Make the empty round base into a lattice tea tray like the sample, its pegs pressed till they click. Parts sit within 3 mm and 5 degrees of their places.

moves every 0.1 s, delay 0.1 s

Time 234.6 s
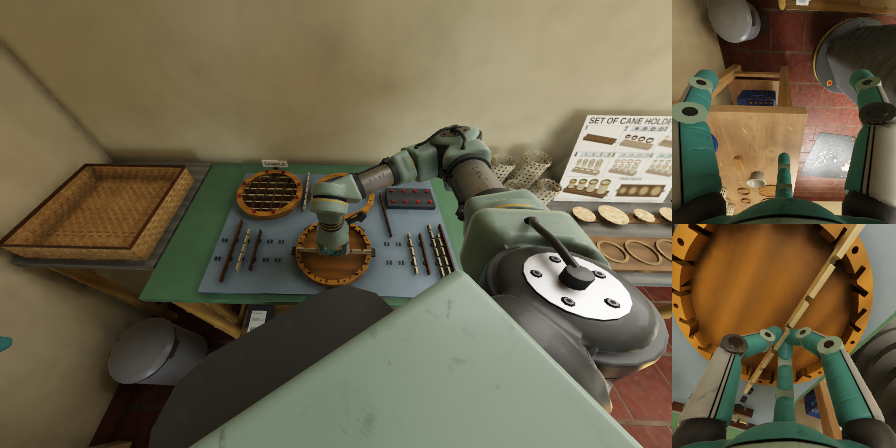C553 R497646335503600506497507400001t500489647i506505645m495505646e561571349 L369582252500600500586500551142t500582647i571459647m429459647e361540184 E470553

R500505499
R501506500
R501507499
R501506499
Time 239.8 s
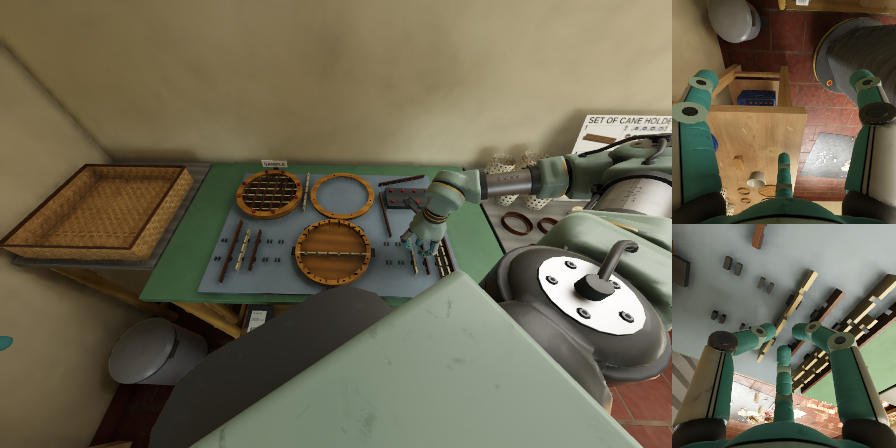C553 R560647339500600500600500498022t500481647i516510647m483510647e617555314 L369582252500600500586500551142t500582647i571459647m429459647e361540184 E470553

R500511499
R500515499t500501500i499499500m501500500
R500514499t500505498i493496497m506497497
R500510499t500505500i495497500m504498500
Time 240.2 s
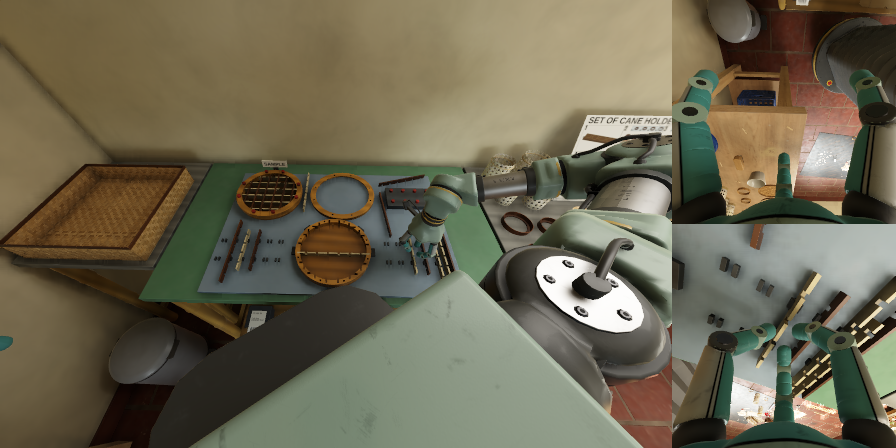C553 R560651339500600500600500498022t500481647i516510647m484510647e616556316 L369582252500600500586500551142t500582647i571459647m429459647e361540184 E470553

Rt500504500
Rt500503501i498498501m502499502
Rt500504500i496497500m503498500
Rt500505500i495497500m504497500
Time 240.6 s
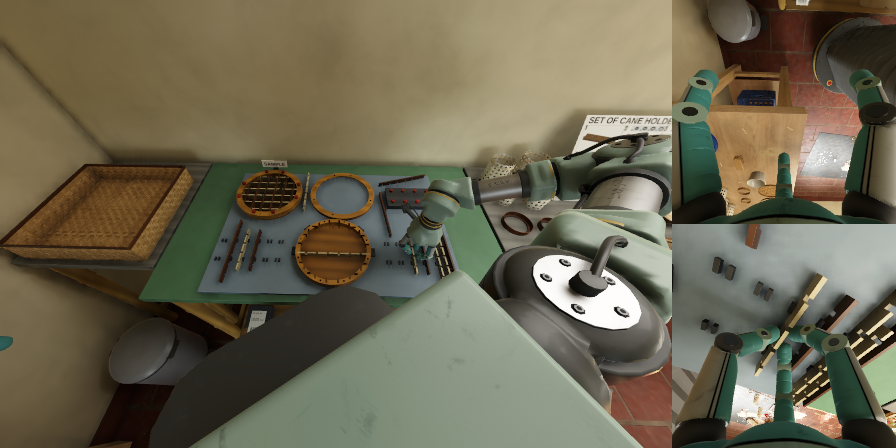C553 R560654339500600500600500498012t500486647i511507647m487508647e615556317 L369582252500600500586500551142t500582647i571459647m429459647e361540184 E470553

Rt500500499i495497500m505497500
Rt500499499i494496499m502498500
Rt500506497i495496496m504497497
Rt500512496i489493492m510494493
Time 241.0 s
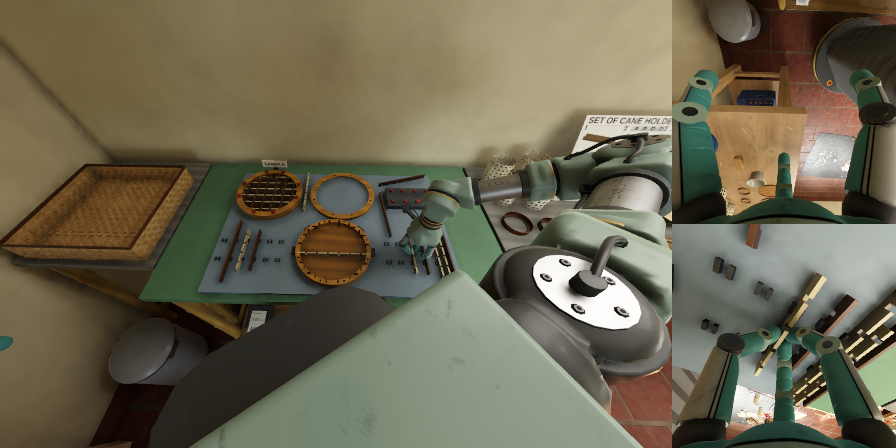C553 R560654339500600500600500498006t500486647i507505648m491505647e615556317 L369582252500600500586500551142t500582647i571459647m429459647e361540184 E470553

Rt500517492i484490487m516491488
R500497499
R501493499
R500486499501501500500m514491490
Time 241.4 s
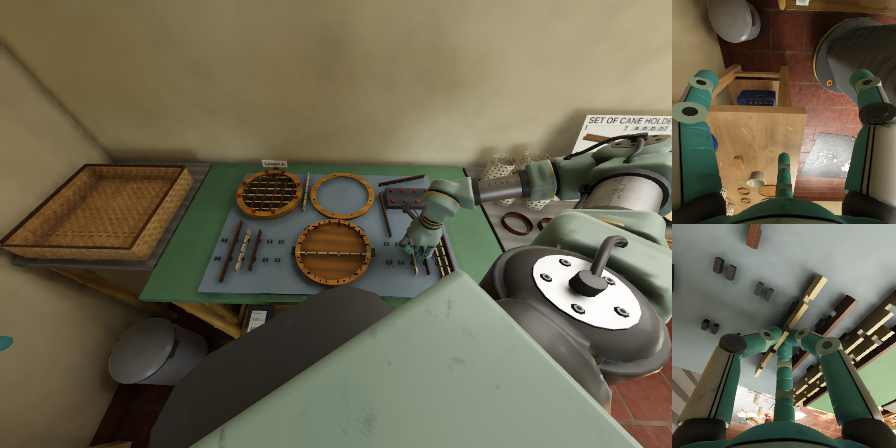C553 R560654339499600500600501498001t500489647i505505646m493505645e615556317 L369582252500600500586500551142t500582647i571459647m429459647e361540184 E470553

R495476498501504500500
R486469495501510500500
R471472490501520500500
R456480485501531500500e475499531
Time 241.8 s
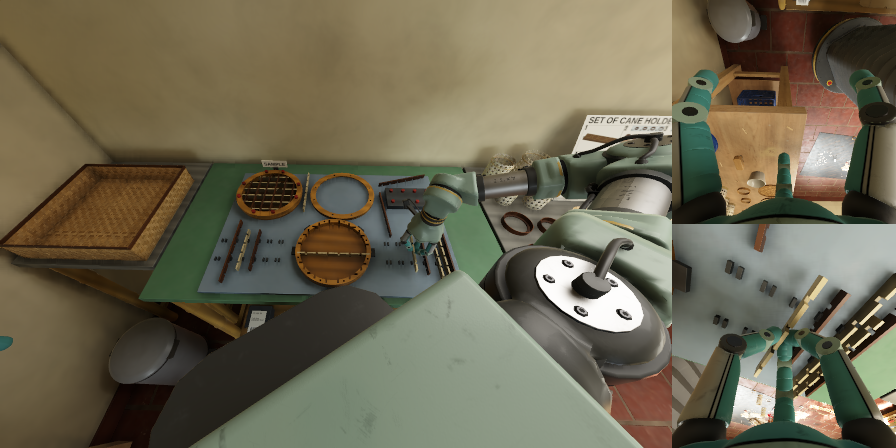C553 R558647339499600500600501494001t500489646i504505645m493505645e616555315 L369582252500600500586500551142t500582647i571459647m429459647e361540184 E470553

R444490481501539500500
R437495479501544500500
R434498477501547501500
R433499476501548501500
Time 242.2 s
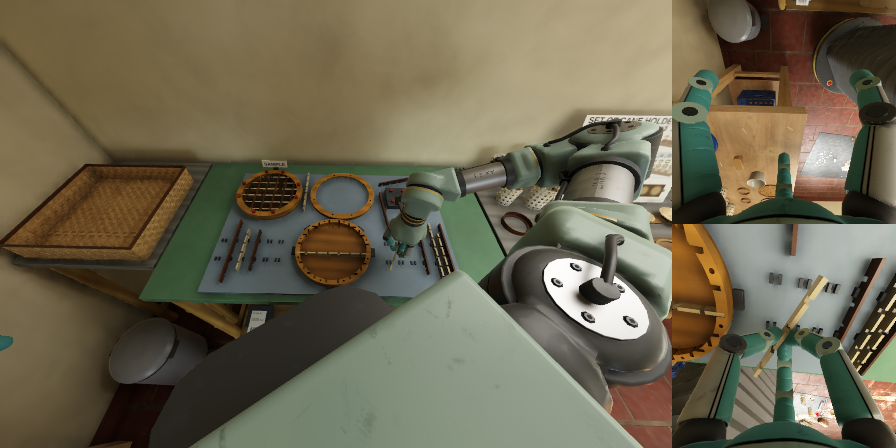C553 R541643334500600502590501455001t500489646i504505645m493505645e606556327 L369582252500600500586500551142t500582647i571459647m429459647e361540184 E470553

R433499476501548502500
R433499476502548502500
R434499476502548503500e422527530
R436500477502546503500
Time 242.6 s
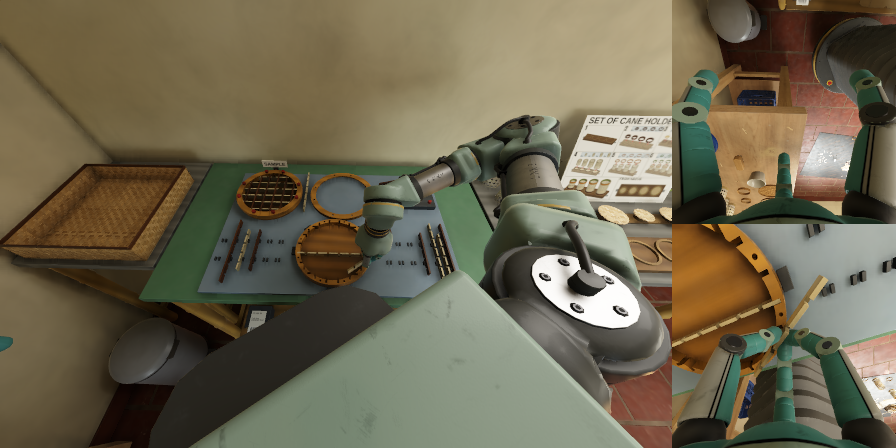C553 R519643326500600504553503415001t500489646i504505645m493505645e583563342 L369582252500600500586500551142t500582647i571459647m429459647e361540184 E470553

R445503480501540503500
R456506484501532502500
R473509489500521501500
R487509494500511501500
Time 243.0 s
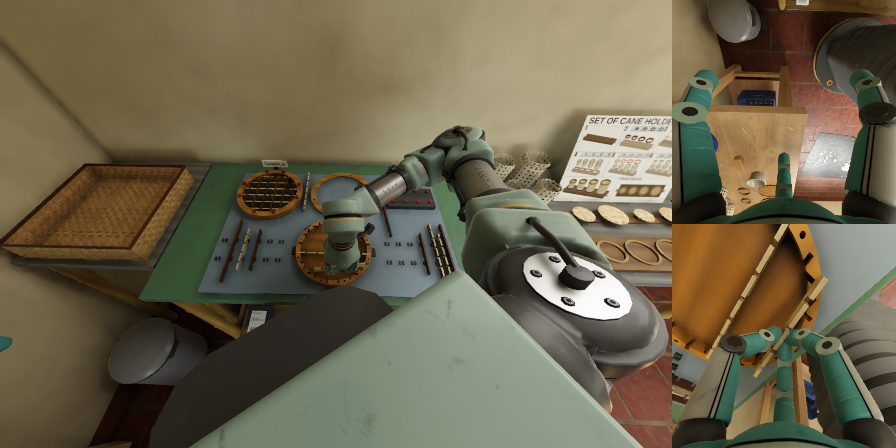C553 R500643319500600505508505400001t500489646i504505645m493505645e561572348 L369582252500600500586500551142t500582647i571459647m429459647e361540184 E470553

R497506498
hold
hold
hold
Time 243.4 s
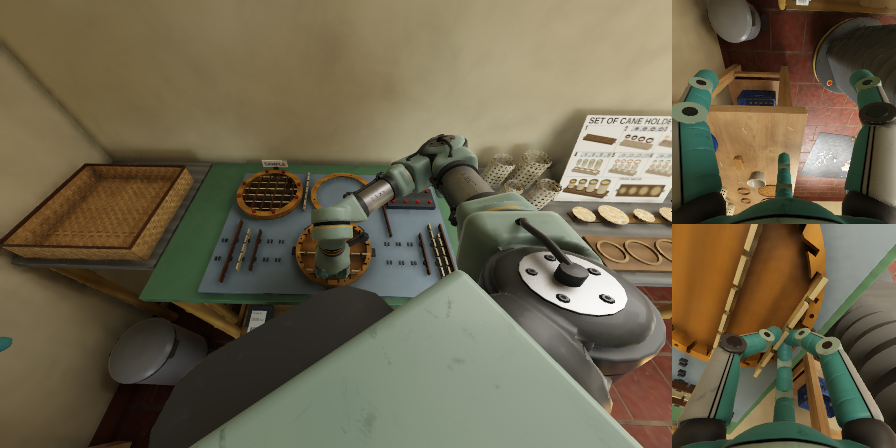C553 R496646318500600505498505400001t500489646i504505645m493505645e556575348 L369582252500600500586500551142t500582647i571459647m429459647e361540184 E470553

hold
R501500500501501500500
R501501500
R502502500
R502502500501499500500
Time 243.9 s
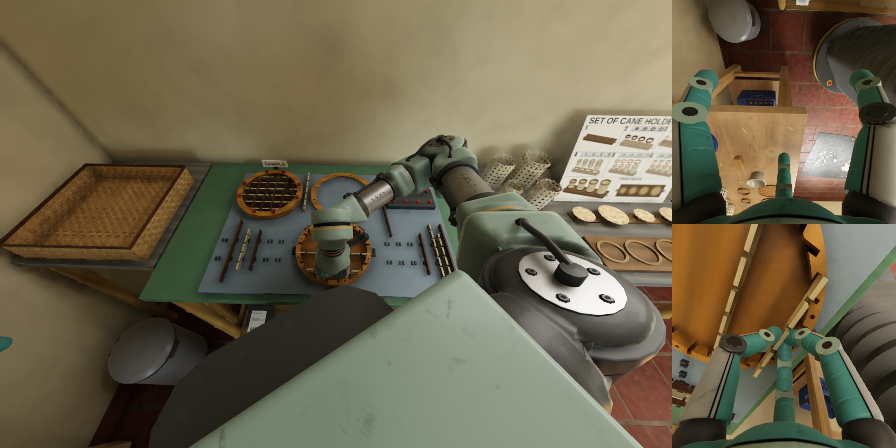C553 R496647318500600506497506400001t500489646i504505645m493505645e556575348 L369582252500600500586500551142t500582647i571459647m429459647e361540184 E470553

R502503500
R501504499
R501506499
R501506499
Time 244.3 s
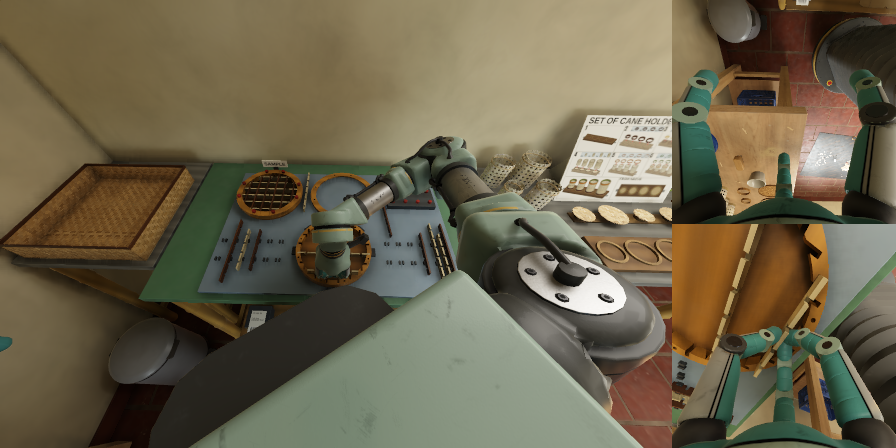C553 R496648318500600507498507400001t500489646i504505645m493505645e556576348 L369582252500600500586500551142t500582647i571459647m429459647e361540184 E470553

R501506500
R501506500
R501506500
R501506499
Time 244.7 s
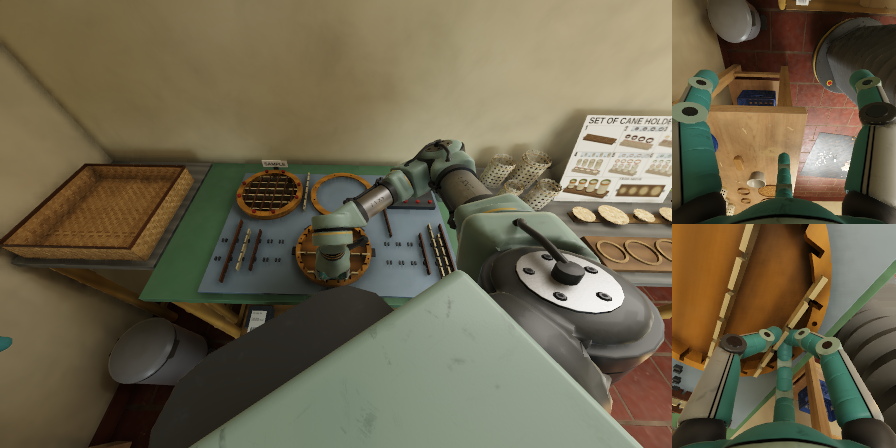C553 R496650318500600507498507400001t500489646i504505645m493505645e556578348 L369582252500600500586500551142t500582647i571459647m429459647e361540184 E470553

R501505499
hold
hold
R501499500
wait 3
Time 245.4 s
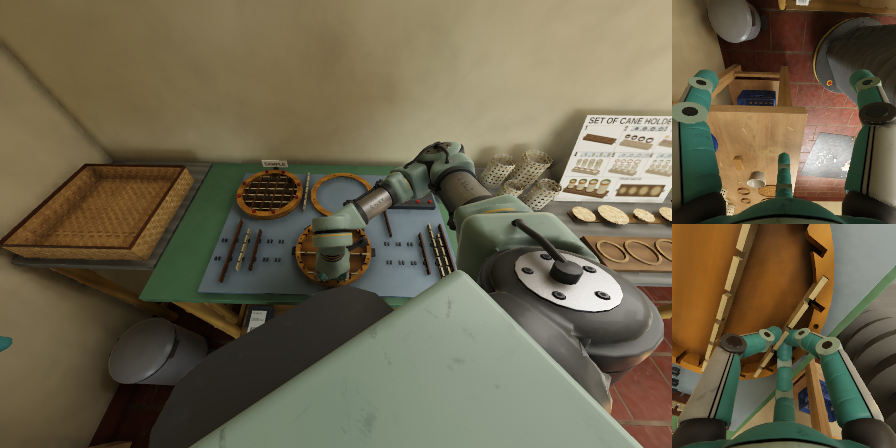C553 R496652318500600507498507400001t500489646i504505645m493505645e556579347 L369582252500600500586500551142t500582647i571459647m429459647e361540184 E470553

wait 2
R502499499t500508496i492494494m508495495
Rt500501500i499499500m501499500
Rt500499500i501501500m499501500
Rt500497500i502501500m498501500
Ri502501499m498501499
Ri502501500m498501500
Ri502501500m498502500
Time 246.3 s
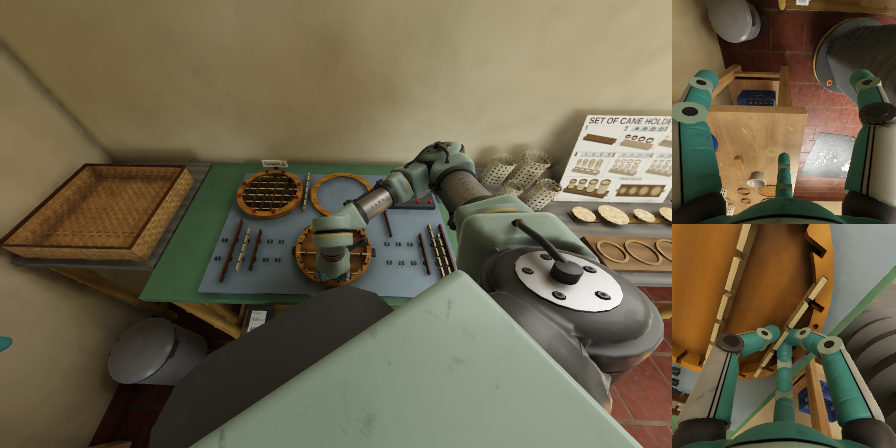C553 R496652318500600507498507400005t500486647i506505645m492505644e557579347 L369582252500600500586500551142t500582647i571459647m429459647e361540184 E470553

Ri503502501m498502501
R501498499t500499500i504503501m496503501
R501495499i505503501
R500491499i505503502m495504502
R499486500500499500500i504503502
R491483503500494500500t500497500i508504501m494504501
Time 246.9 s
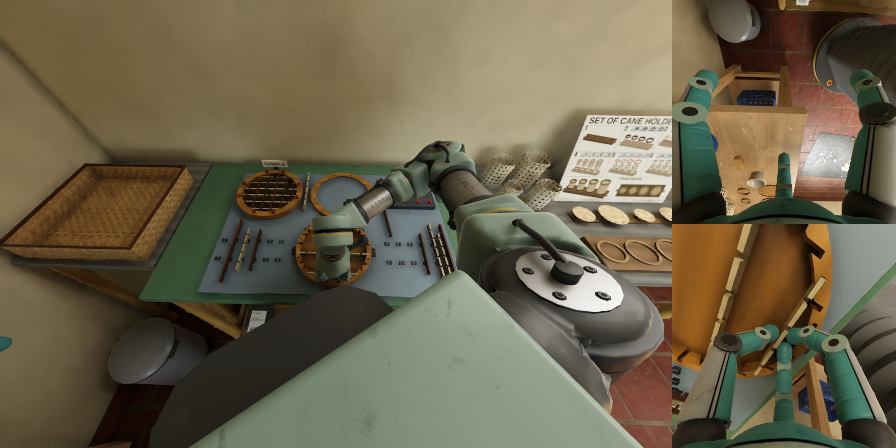C553 R496650318500600507498507400011t500485647i509507645m489507645e556578347 L369582252500600500586500551142t500582647i571459647m429459647e361540184 E470553

R477481508500485499500i506502501m497501501
R460483513499474499500t500497500i504501500
R443488520499463498500m499499500
R431494523498456498500
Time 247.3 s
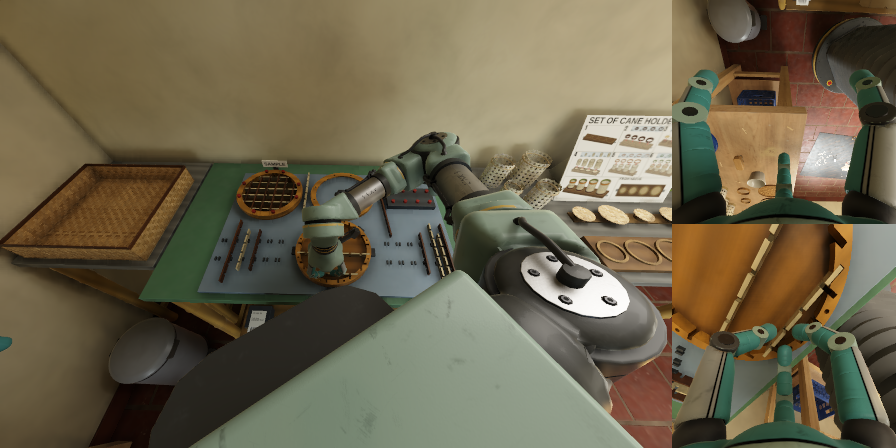C553 R490645320500600506512506401021t500482647i516510647m484510646e550573350 L369582252500600500586500551142t500582647i571459647m429459647e361540184 E470553

R424497525498452498500
R422498526498450498500
R422497526498450499500
R423498526498450499500
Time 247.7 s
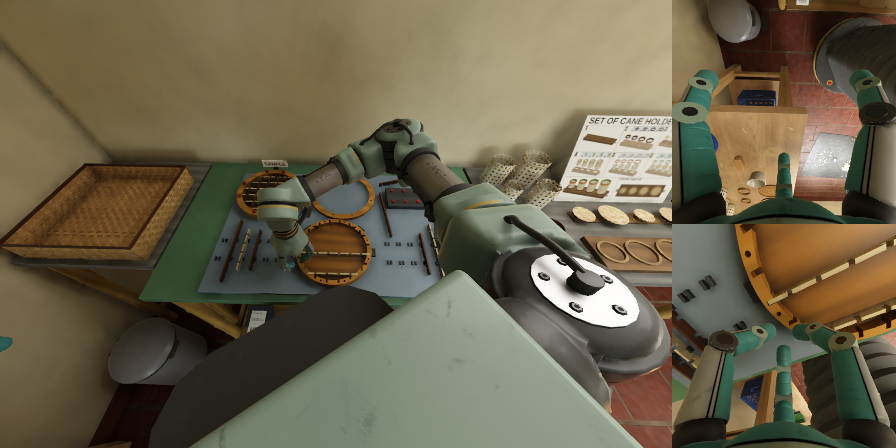C553 R466644328500600504561503421022t500481647i516510646m484509646e529567350 L369582252500600500586500551142t500582647i571459647m429459647e362540184 E470553

R423498526498450500500
R427498525499452500500
R436498522499457501500
R451499517499467501500
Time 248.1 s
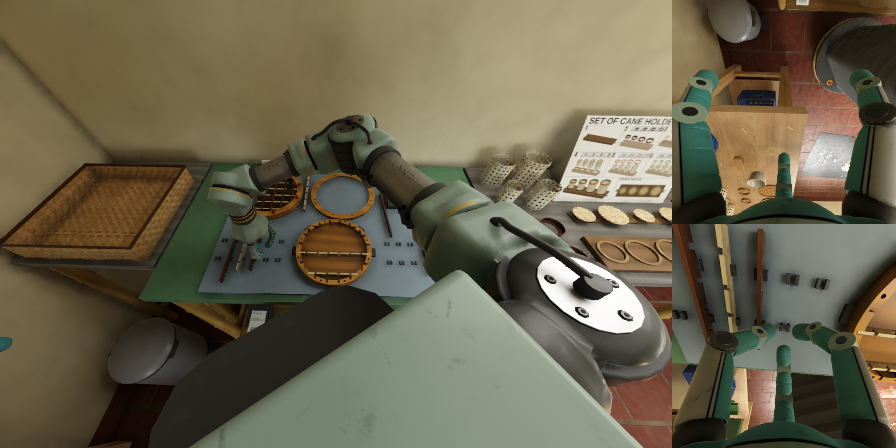C553 R439644337501600501594499467022t500481647i516510646m484509646e506563344 L369582252500600500586500551142t500582647i571459647m429459647e362540184 E470553

R470501511500479501500
R486505505
R497508502501496501500
R501509500
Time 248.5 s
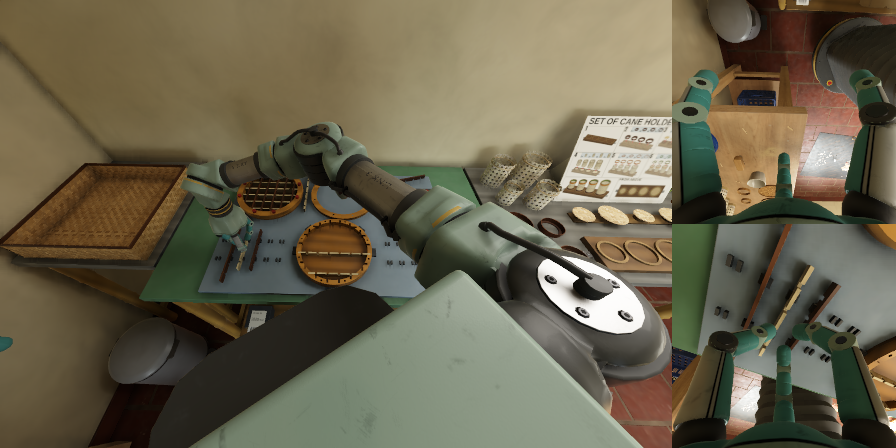C553 R426645342501600500600499496022t500481647i516510646m484509646e494563337 L370582252500600500586500551142t500582647i571459647m429459647e362540184 E470553

hold
hold
hold
hold
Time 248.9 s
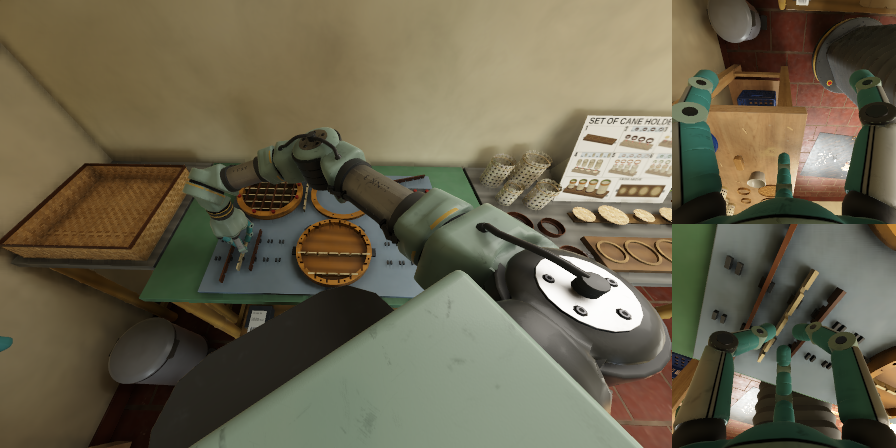C553 R426647342500600500600500497022t500481647i516510646m484509646e493565336 L370582252500600500586500551142t500582647i571459647m429459647e362540184 E470553

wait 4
R502498500
hold
hold
R502501499
R502504500
R502510500499500500500
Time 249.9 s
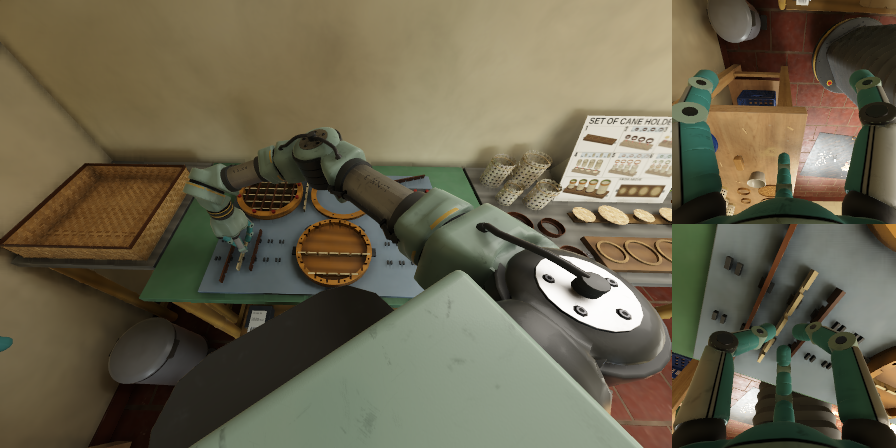C553 R426647342500600501600500497022t500481647i516510646m484509646e493565336 L370582252500600500586500551142t500582647i571459647m429459647e362540184 E470553

R501514500t500503499i498498500m502499500
R501514499t500504498i496497498m504498498
R501511499t500503500i498498500m502499500
Rt500503501i497498501m503499501
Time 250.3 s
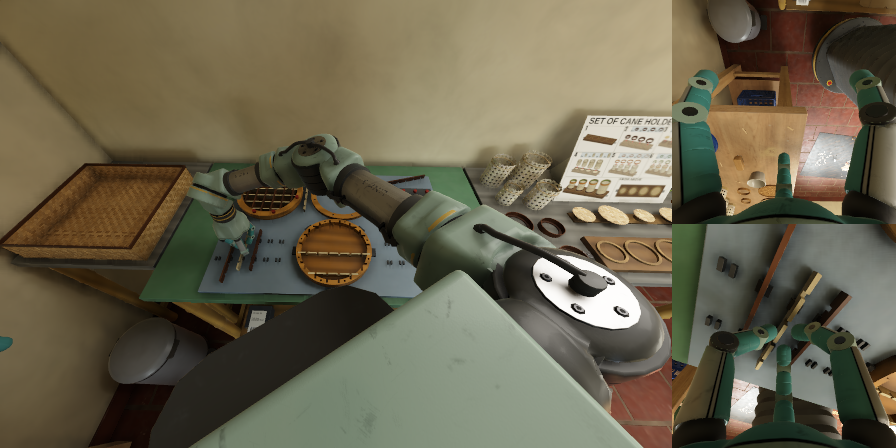C553 R426652342500600500600500497018t500483646i515509646m485508646e492568335 L370582252500600500586500551142t500582647i571459647m429459647e362540184 E470553

Rt500503501
Rt500505500i496498500m503498500
R502499499t500505500i495497500m504497500
Rt500501500i495497500m504497500
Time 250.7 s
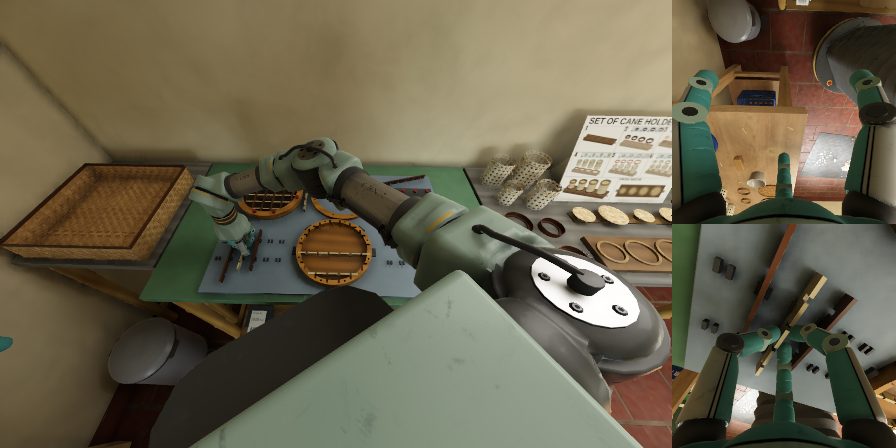C553 R426653342500600500600500497011t500487647i512507647m488507647e492569335 L370582252500600500586500551142t500582647i571459647m429459647e362540184 E470553

Ri495497500m504497500
Rt500500499i494496499m505497499
Ri498498499m505497499
Rt500505498i496497497m503498498
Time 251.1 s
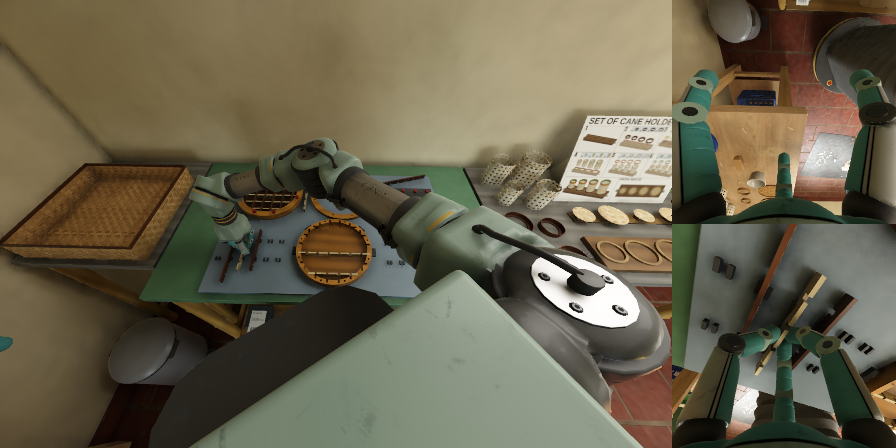C553 R426653342500600500600500497005t500486647i507505648m492505647e492569335 L370582252500600500586500551142t500582647i571459647m429459647e362540184 E470553

Rt500511495i490493493m509494494
Rt500515492i484490488m515491489
Rt500516491i483489487m516490488
R502494499t500515492i483489488m516490488
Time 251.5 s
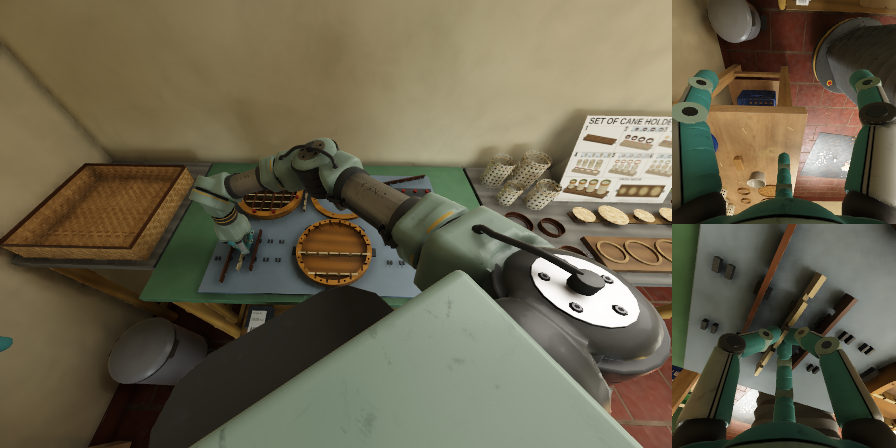C553 R426653342500600500600500497002t500488647i505504646m494504646e492570335 L370582252500600500586500551142t500582647i571459647m429459647e362540184 E470553

R503487499m516490489
R507476501500503501500
R515468503501508500500
R531470508501518500500
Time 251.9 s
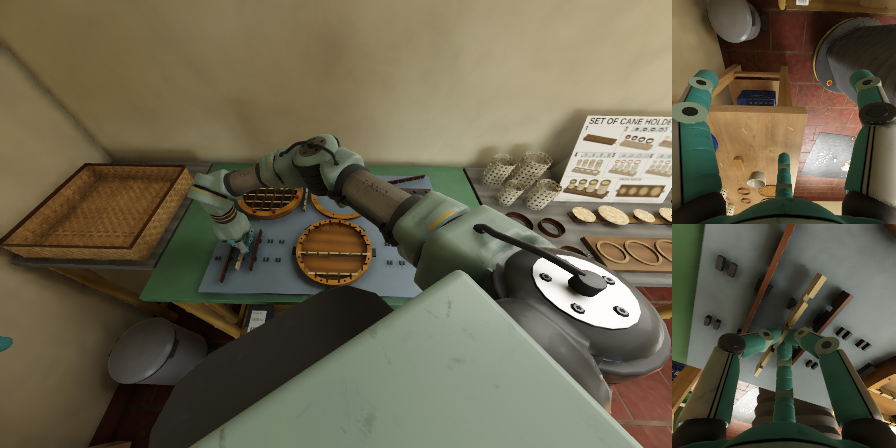C553 R426650342500600500600500497001t500488646i505504646m494504646e493567336 L370582252500600500586500551142t500582647i571459647m429459647e362540184 E470553

R547479511501529500500
R563489515501538500500
R571494517501544501500
R576497518501546501500
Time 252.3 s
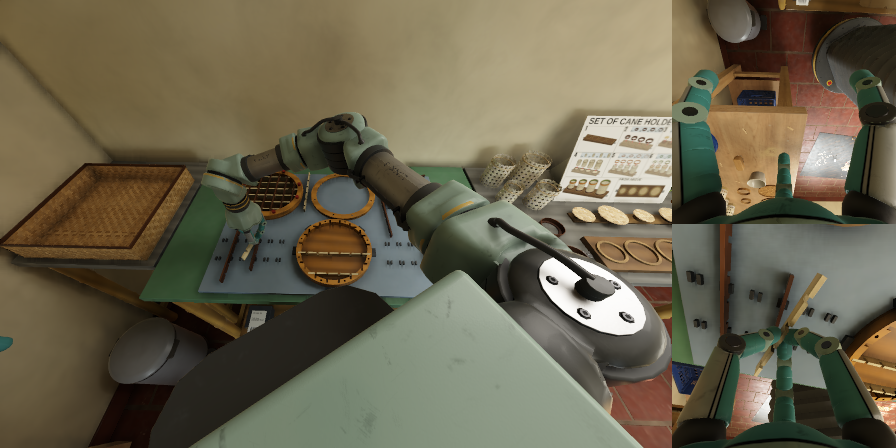C553 R439643346500600501595501469001t500488646i505504646m494504646e507561345 L370582252500600500586500551142t500582647i571459647m429459647e362540184 E470553

R576499518501548501500
R577499518501548501500
R576499518501548501500
R576499519501547501500
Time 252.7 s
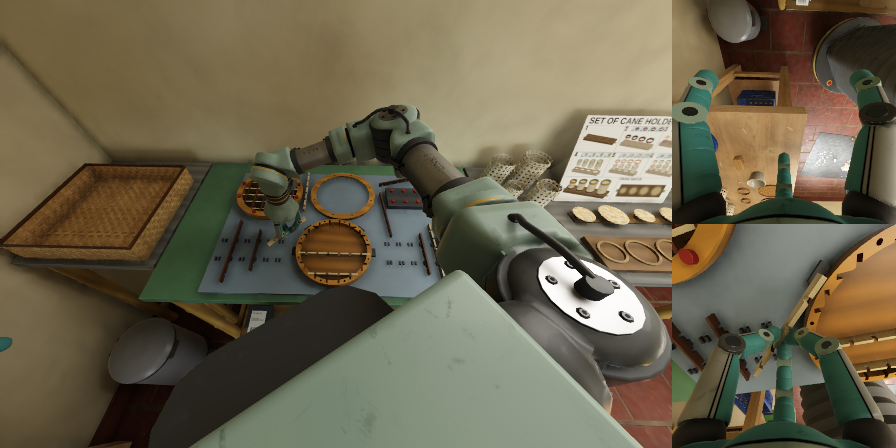C553 R464642352499600503565503424001t500488646i505504646m494504646e532562351 L369582251500600500586500551142t500582647i571459647m429459647e361540183 E470553

R574500518501546501500
R566503516501541501500
R554506513501534501500
R536509508501522501500
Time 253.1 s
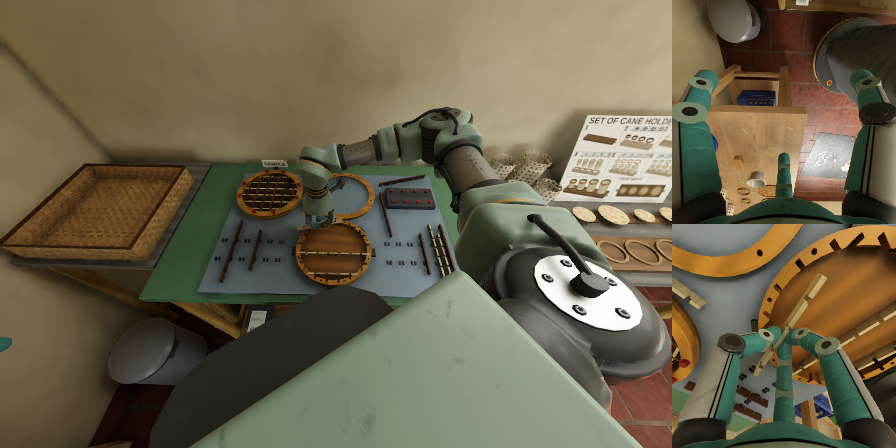C553 R488642358500600505518505402001t500488646i505504646m494504646e556563351 L369582251500600500586500551142t500582647i571459647m429459647e361540183 E470553

R520509505501512500500
R508507501
hold
hold
